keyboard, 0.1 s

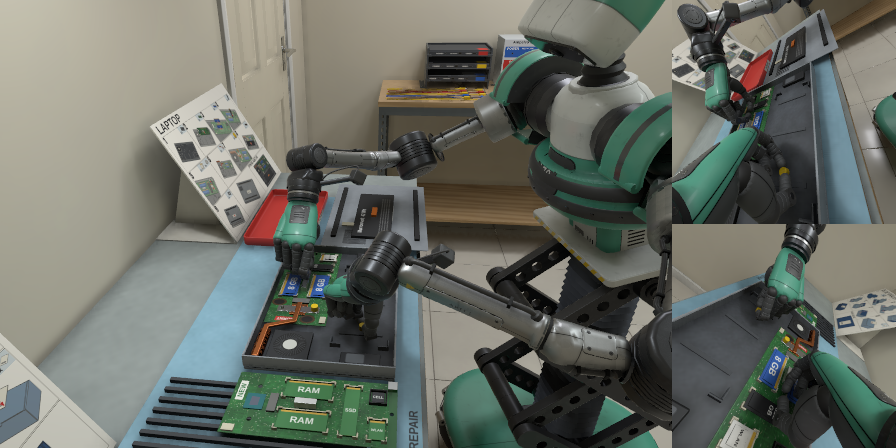R -64 506 756, -2 100 -2, -13 -2 -99, 0, tips 18 37 107, 18 57 109, 6 43 74, -10 40 66, -22 39 60. L 32 516 607, 1 100 0, 35 -1 -94, 2, tips 18 -34 106, 18 -58 109, 7 -44 63, -10 -42 56, -22 -42 51. Base. Camera 1330, -1 47 88, 100 2 0

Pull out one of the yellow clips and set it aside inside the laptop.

R> z2 L> z3 thumb 0 1 0 index 0 -2 0
